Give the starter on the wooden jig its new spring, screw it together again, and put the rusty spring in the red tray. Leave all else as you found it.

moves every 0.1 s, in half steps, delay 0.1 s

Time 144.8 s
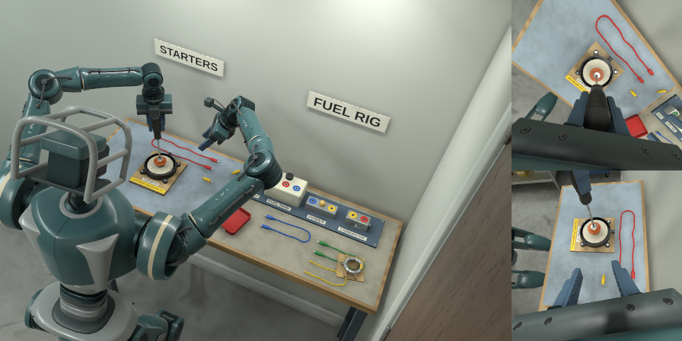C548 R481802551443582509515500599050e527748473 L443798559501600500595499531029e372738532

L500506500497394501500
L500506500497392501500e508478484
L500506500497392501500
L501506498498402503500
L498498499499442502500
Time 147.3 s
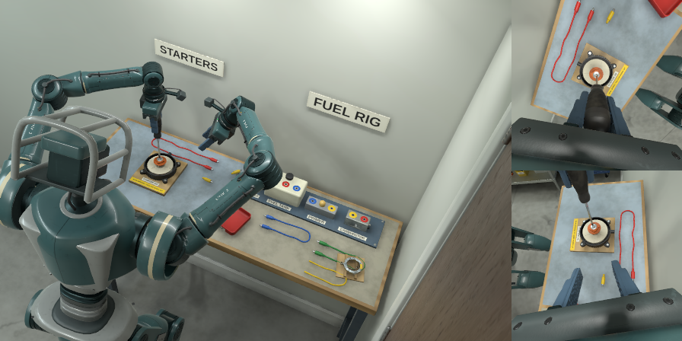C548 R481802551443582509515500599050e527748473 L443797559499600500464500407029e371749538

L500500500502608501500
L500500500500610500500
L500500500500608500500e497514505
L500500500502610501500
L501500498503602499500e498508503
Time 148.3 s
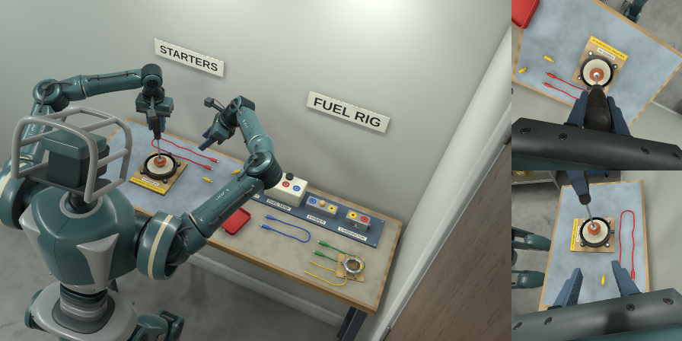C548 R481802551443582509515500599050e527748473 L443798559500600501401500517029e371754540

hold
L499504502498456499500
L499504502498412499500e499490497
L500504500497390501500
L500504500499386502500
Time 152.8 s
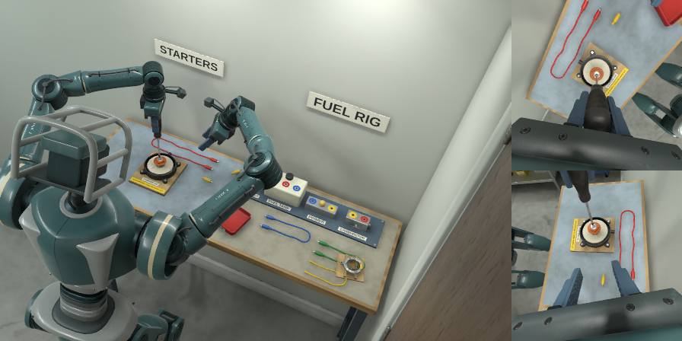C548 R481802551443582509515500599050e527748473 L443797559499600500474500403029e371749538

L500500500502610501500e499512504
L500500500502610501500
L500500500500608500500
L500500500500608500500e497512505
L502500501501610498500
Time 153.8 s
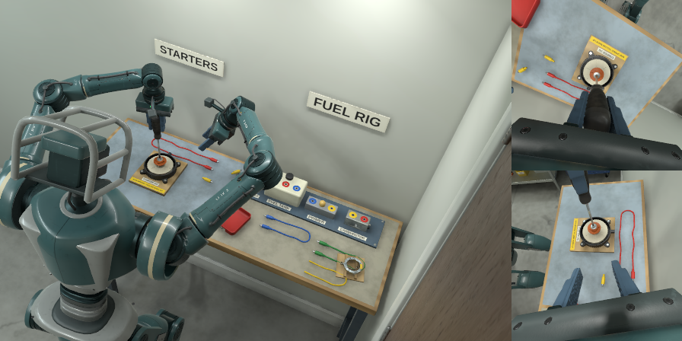C548 R481802551443582509515500599050e527748473 L443798559500600501401500516029e371754540

L500504500500500500500
hold
L500504500500492500500
L500504500500456500500
L500504500497414501500
L502504501497394501500e503488495
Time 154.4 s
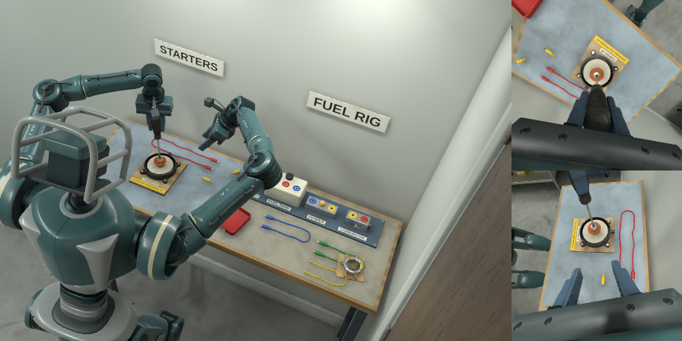C548 R481802551443582509515500599050e527748473 L443798559500600501401500487029e371754540

L500504500497388501500
L500504500500388500500
L500504500500388500500e501486496
L500504500497388501500
L500504500497388501500e502486494
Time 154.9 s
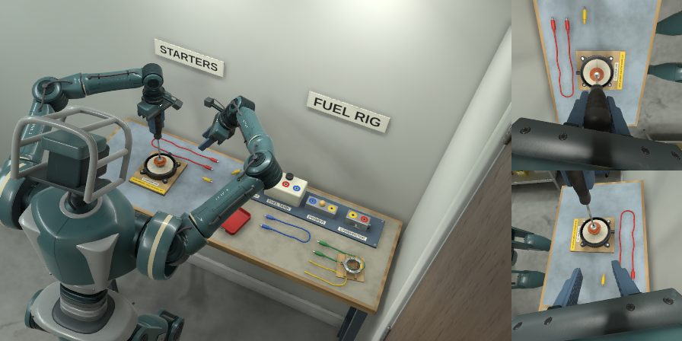C548 R481802551443582509515500599050e527748473 L443798559499600500457500410029e371751539

L500504500499390502500
L500504500499388502500e503484492
L500504500497386501500
L500506500498386499500
L500506500500388500500e500484493
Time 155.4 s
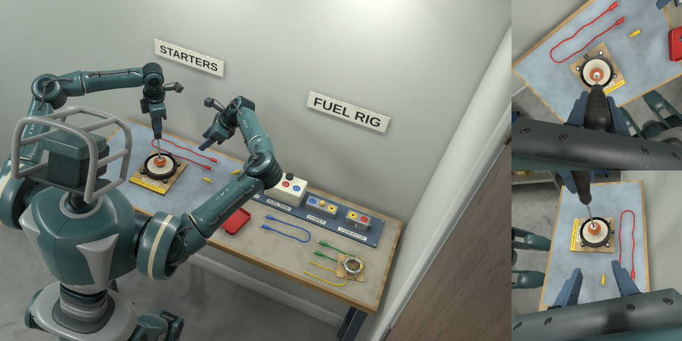C548 R481802551443582509515500599050e527748473 L443798559499600499544500410029e371748537

L500506500497388501500
L500506500497390501500e502480489
L500506500497388501500
L501506498499388502500
L501506498499388502500e502482489
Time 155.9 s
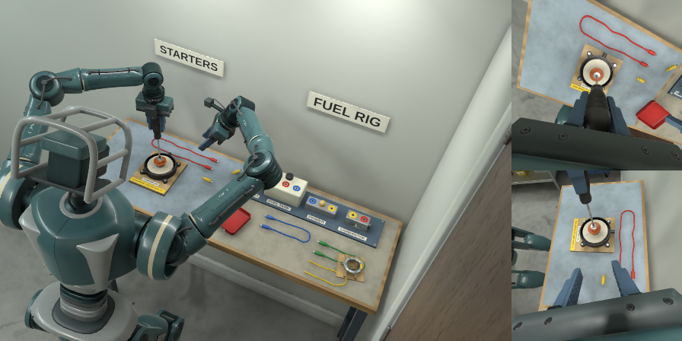C548 R481802551443582509515500599050e527748473 L443798559500600499599499487029e371743535

L500506500497388501500
L500506500497388501500e503480488
L500506500497388501500
L500506500499388502500e506478484
L500506500499390502500
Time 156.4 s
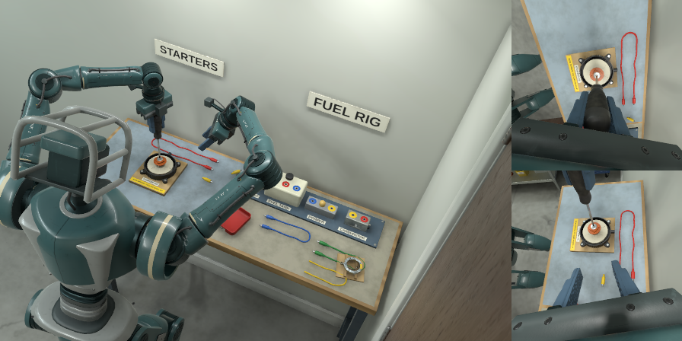C548 R481802551443582509515500599050e527748473 L443798559501600500564500577029e372738532

L500504500499396502500e509478482
L498498499499440502500
L498492499500494500500
L498490499500550500500
L500494500500586500500e497516512
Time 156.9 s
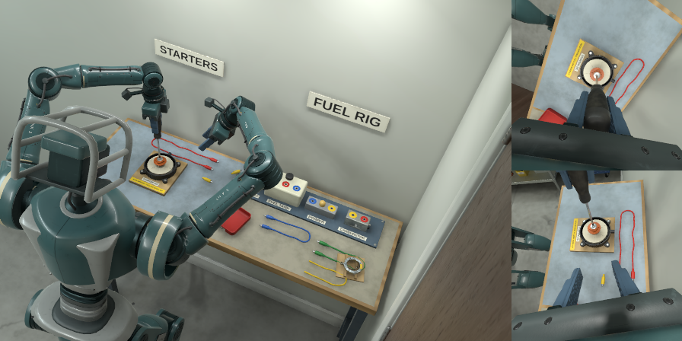C548 R481802551443582509515500599050e527748473 L443797559501600500521499598029e373734529

L502498501500604500500
L500500500500608500500e496520514
L500500500501610498500
L500500500501610498500
L500498500502610501500e498518511
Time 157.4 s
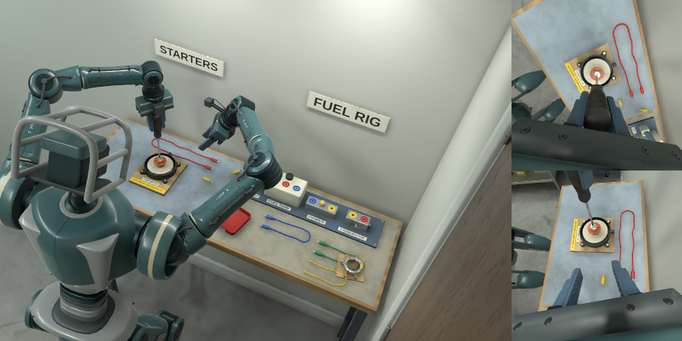C548 R481802551443582509515500599050e527748473 L443797559501600499592500540029e372739533

L500498500502608501500
L501500498501608498500e500514507
L500500500501608498500
L500500500500610500500
L500500500502610501500e500514507
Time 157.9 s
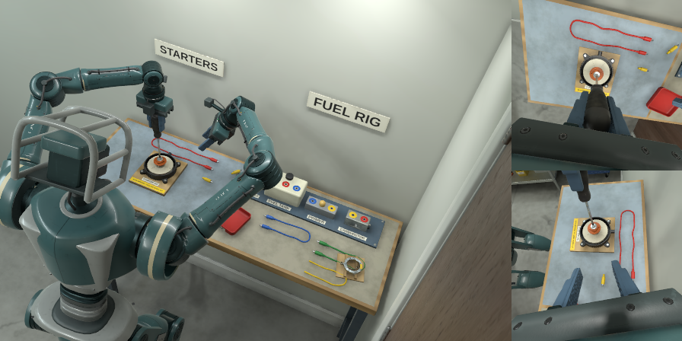C548 R481802551443582509515500599050e527748473 L443797559500600499579500439029e372745536

L500500500502610501500
L500498500503610499500
L499500502501610498500e498514506
L499500502500610500500
L500498500502608501500
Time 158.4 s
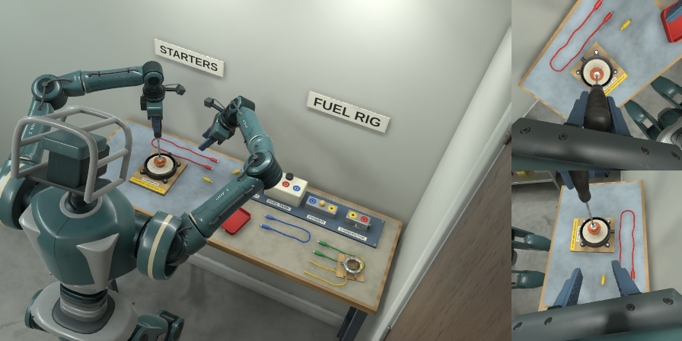C548 R481802551443582509515500599050e527748473 L443797559499600500503500400029e371748538

L501500498502608501500e501512506
L500500500501610498500
L500500500501610498500e497510505
L500500500500608500500
L500498500502608501500e501508503
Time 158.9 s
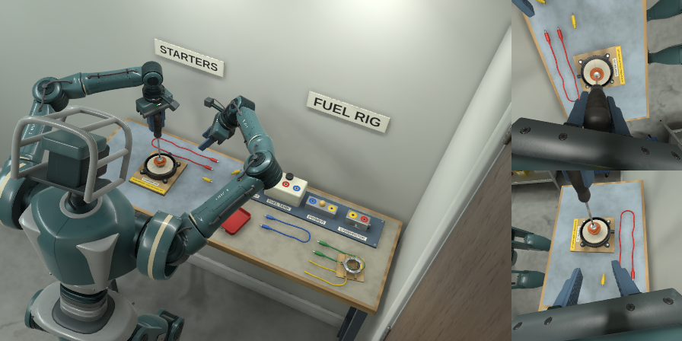C548 R481802551443582509515500599050e527748473 L443797559500600501418500442029e371752539

L500498500503610499500
L500502500503604499500
L500510500500566500500
L500514500
L500510500500504500500e500498500
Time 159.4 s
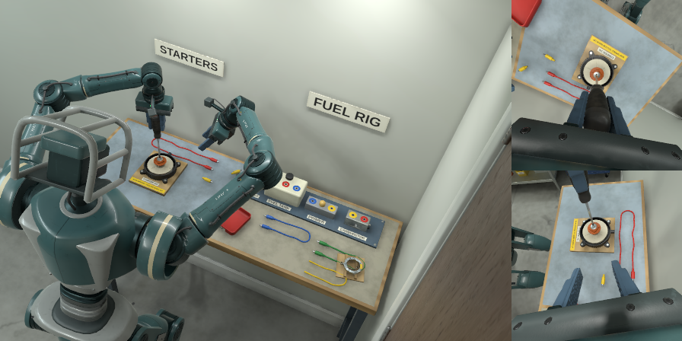C548 R481802551443582509515500599050e527748473 L443798559500600501401500517029e371756541

hold
hold
hold
L500504500500456500500
L500504500500410500500
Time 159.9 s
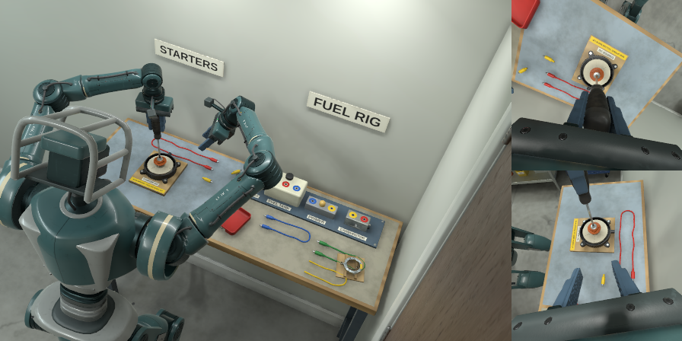C548 R481802551443582509515500599050e527748473 L443798559500600501400500507029e371755540

L500504500497388501500e501488496
L500504500497386501500
L500504500497386501500
L500504500499388502500e503488495
L500504500499388502500
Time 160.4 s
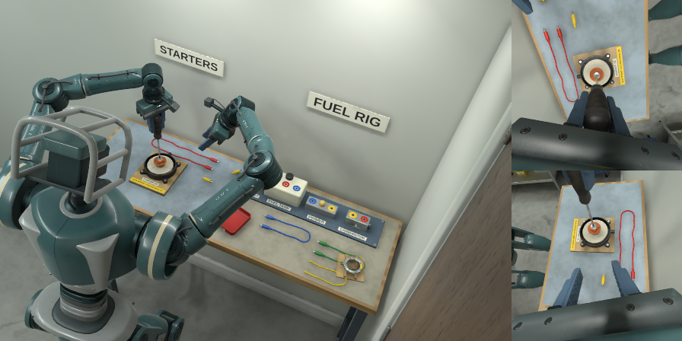C548 R481802551443582509515500599050e527748473 L443798559499600500440500420029e371752539

L500504500499386502500e504484493
L500506500497388501500
L500506500498388499500
L500506500499386502500e500484493
L500506500497386501500
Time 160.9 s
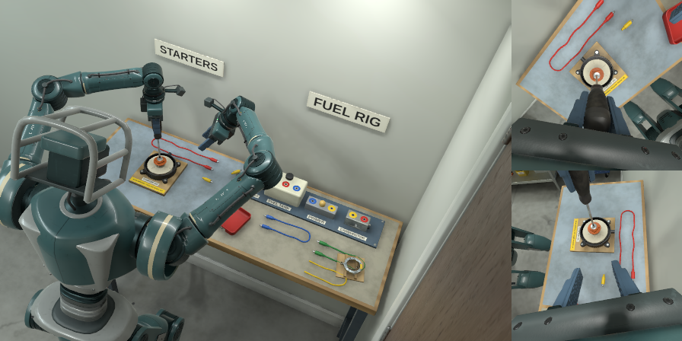C548 R481802551443582509515500599050e527748473 L443798559499600500524500403029e371749538

L500506500497386501500
L500506500497388501500e501484491
L500506500497388501500
L501506498499386502500
L501506498499386502500e501482491
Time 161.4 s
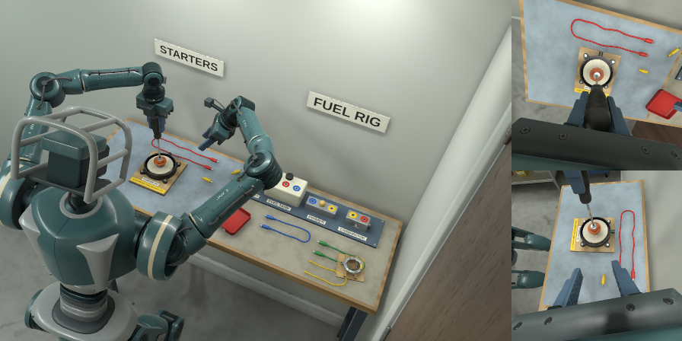C548 R481802551443582509515500599050e527748473 L443798559500600499598500478029e371744536

L500506500497388501500
L500506500497388501500e502482489
L500506500497386501500
L501506498499388502500e506478484
L500506500499386502500
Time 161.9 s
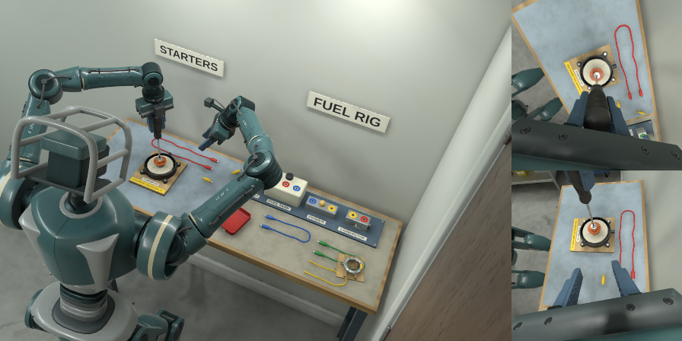C548 R481802551443582509515500599050e527748473 L443798559501600500572499569029e372739533

L500506500497386501500e507476483
L498506499497396501500
L498498499499438502500
L501492498499492502500
L500490500500548500500
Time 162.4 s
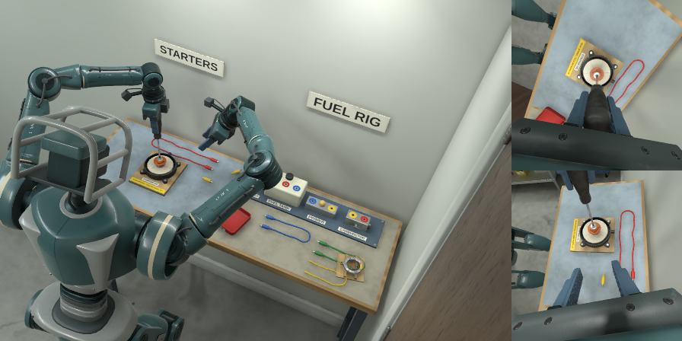C548 R481802551443582509515500599050e527748473 L443797559501600500517500599029e373735530

L500494500500586500500e495514511
L498500499500604500500
L501500498500610500500
L500500500501608498500e495520511
L499498502501608498500
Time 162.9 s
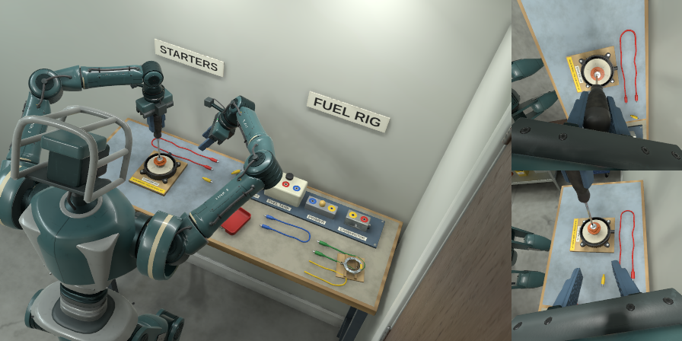C548 R481802551443582509515500599050e527748473 L443797559501600499587500550029e372740533

L500498500503608499500
L500498500502610501500e501516510
L500500500502608501500
L500500500500610500500e500514507
L500502500500608500500
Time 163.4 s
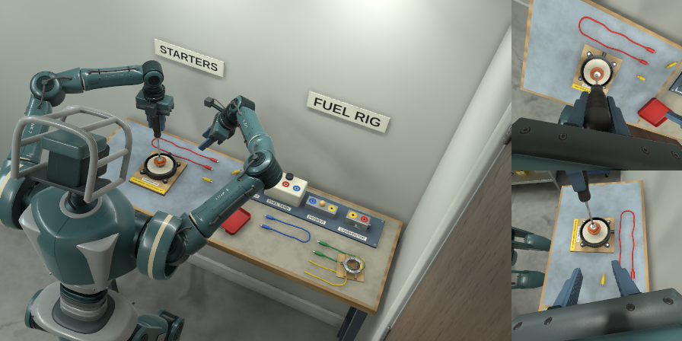C548 R481802551443582509515500599050e527748473 L443797559499600499590500456029e372744536

L500498500501610498500
L500498500501610498500e498514506
L500500500502608501500
L500500500502610501500
L500500500501610498500e498512506
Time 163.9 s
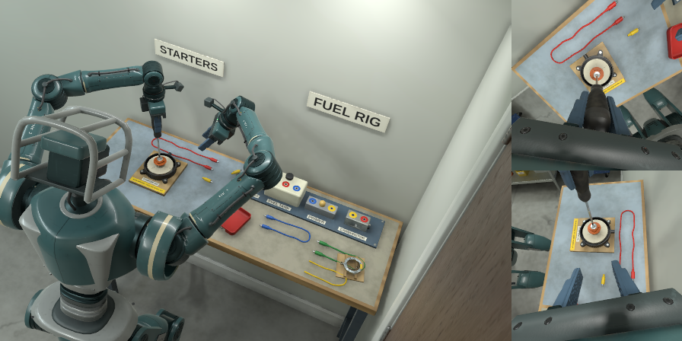C548 R481802551443582509515500599050e527748473 L443797559499600500522500403029e372748537

L499500502501608498500
L500500500503608499500
L500500500502608501500e499510504
L500498500502608501500
L500498500502608501500
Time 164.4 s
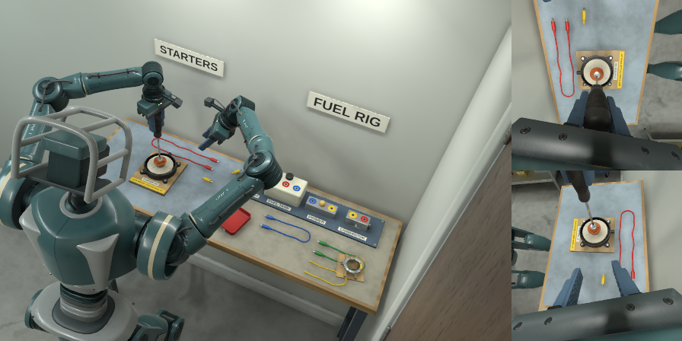C548 R481802551443582509515500599050e527748473 L443796559499600501432500427029e371751539

L500500500500610500500e498510503
L500500500500608500500
L502500501501602498500
L500508500503566499500
L500514500500526500500
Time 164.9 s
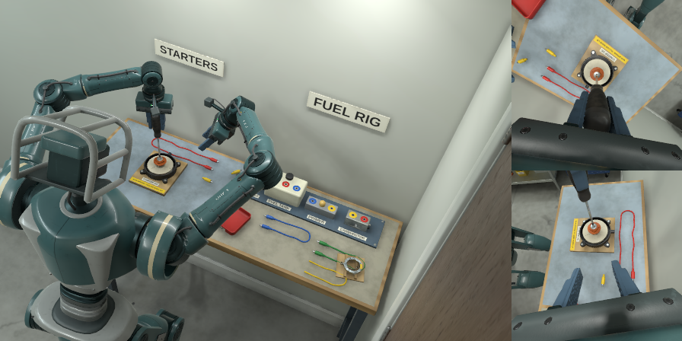C548 R481802551443582509515500599050e527748473 L443797559500600501401500514029e371755540

hold
L500504500500500500500
hold
hold
L500504500500456500500e502488497
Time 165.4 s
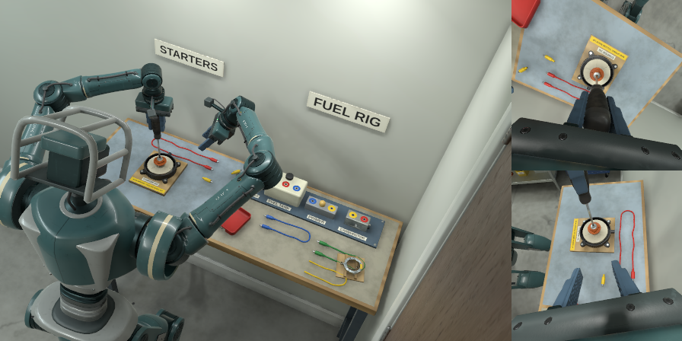C548 R481802551443582509515500599050e527748473 L443798559500600501401500516029e371756541

L500504500497412501500
L500504500497390501500
L500504500497388501500e502490497
L500504500499386502500
L500504500499388502500
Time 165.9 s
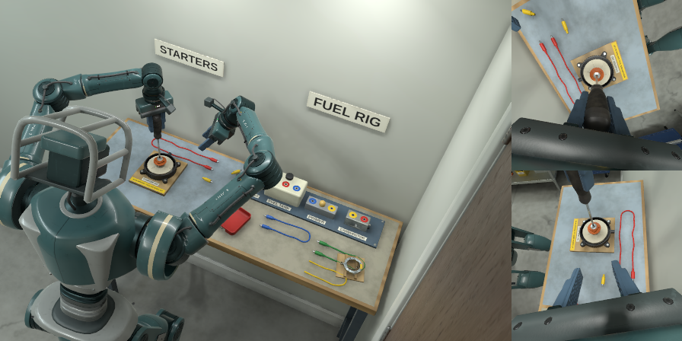C548 R481802551443582509515500599050e527748473 L443798559499600501425500433029e371753540

L500504500499388502500e502486494
L500506500498388499500
L500506500498386499500
L500506500497386501500e502486494
L500506500497388501500
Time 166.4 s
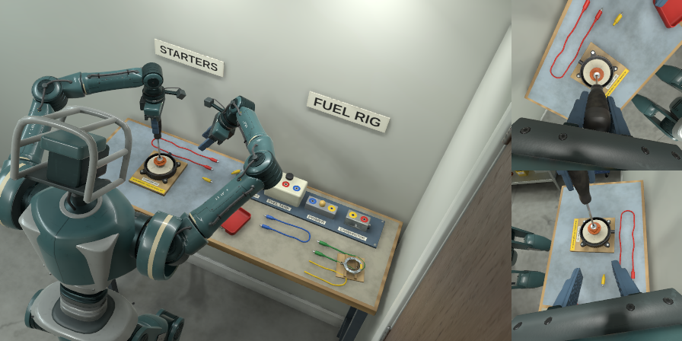C548 R481802551443582509515500599050e527748473 L443798559499600500506500400029e371750539

L501506498499390502500
L500506500499388502500e500486493
L500506500497388501500
L500506500497386501500e498482492
L500506500497388501500
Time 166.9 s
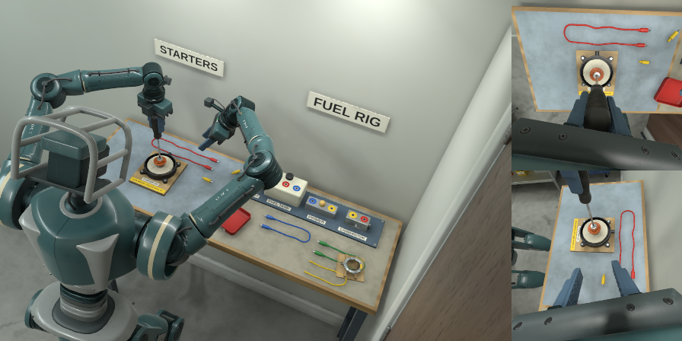C548 R481802551443582509515500599050e527748473 L443798559500600499591500459029e371745536

L500506500499388502500
L500506500499388502500e502482489
L500506500497390501500
L500506500497388501500
L500506500499390502500e504478486
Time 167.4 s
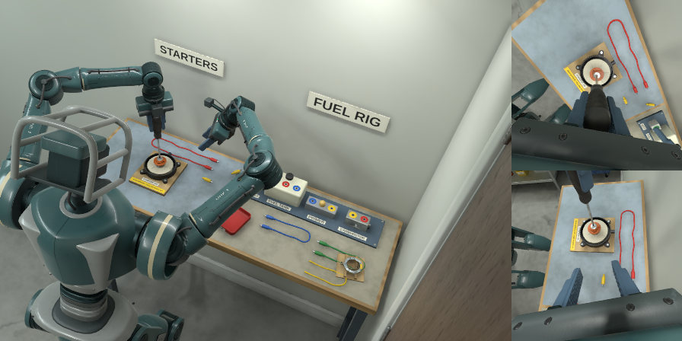C548 R481802551443582509515500599050e527748473 L443798559501600499584500554029e371741534

L500506500499388502500
L500506500499386502500
L500506500499396502500e508478484
L498498499499440502500
L498492499500494500500
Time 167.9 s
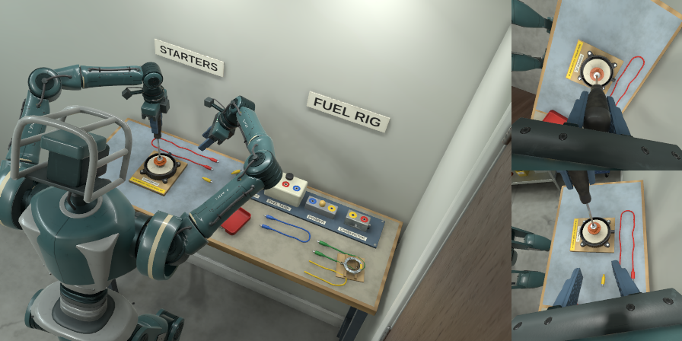C548 R481802551443582509515500599050e527748473 L443798559501600500516500599029e373736531

L498490499500548500500
L500494500500586500500e498518511
L501498498500606500500
L500500500500608500500e497520512
L500500500500610500500
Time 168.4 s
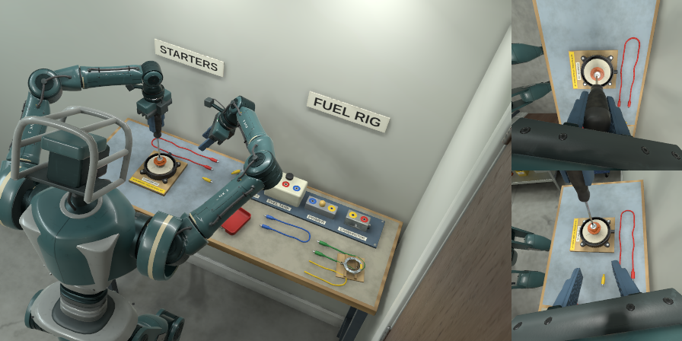C548 R481802551443582509515500599050e527748473 L443796559501600499576500565029e372739533

L500498500501608498500
L500500500503610499500e498516511
L500500500503608499500
L500500500502610501500
L500500500500608500500e500516507
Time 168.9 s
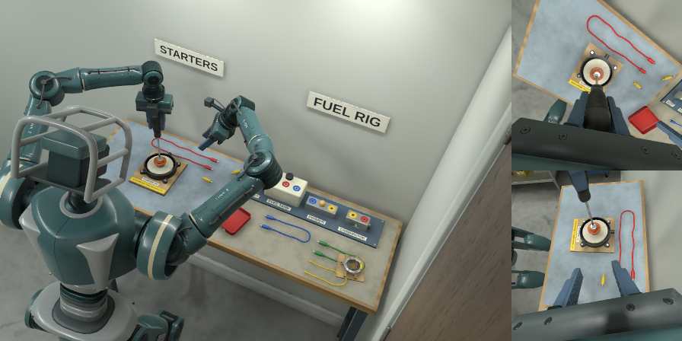C548 R481802551443582509515500599050e527748473 L443796559500600499596500473029e371745536

L500498500500608500500
L500498500501610498500
L500500500502610501500e498516506
L499500502502608501500
L500500500502608501500e499510504
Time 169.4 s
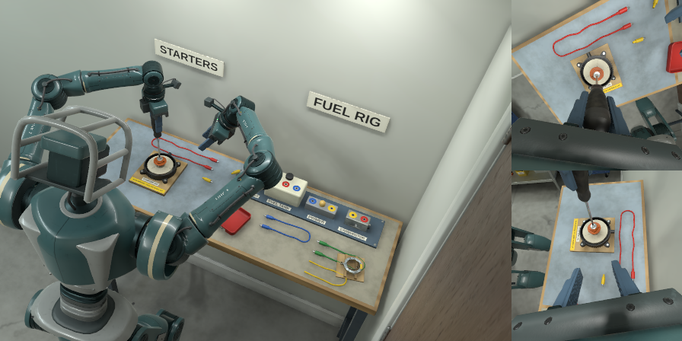C548 R481802551443582509515500599050e527748473 L443796559499600500531500405029e372749538

L500500500500608500500
L500500500501608498500e497512505
L500500500501610498500
L500500500502608501500e498512503
L500498500502608501500
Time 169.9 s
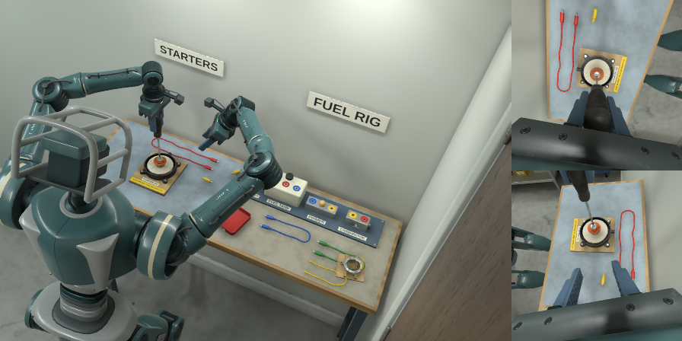C548 R481802551443582509515500599050e527748473 L443797559499600500439500421029e371752539

L502498501502610501500e501508503
L500500500500610500500
L500500500500608500500e496508502
L500500500501600498500
L500506500501566498500
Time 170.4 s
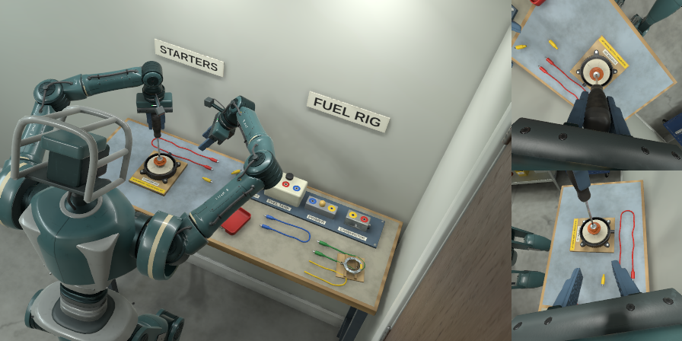C548 R481802551443582509515500599050e527748473 L443796559500600501400500505029e371755540

L501514498500526500500
L500512500
hold
L500504500
hold
L500504500500494500500
L500504500500460500500
